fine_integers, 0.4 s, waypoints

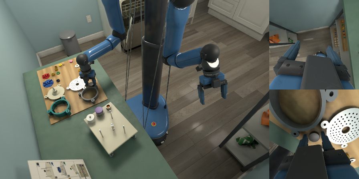R 330 -265 22, 0 0 -100, 43 -90 0, 47. L 254 497 267, 24 40 -88, 66 -73 -15, 94. Base. Camera 838 447 930, -52 -35 -78, -52 86 -4
33029,-26501,2164,-30642,-6906,-11,4733,25404,49674,26692,-26194,-9560,-5429,9400,0,0,0

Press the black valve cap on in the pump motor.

33016,-26484,2086,-30627,-6903,13,2833,25403,49661,26729,-26194,-9559,-5426,9400,22,10,8
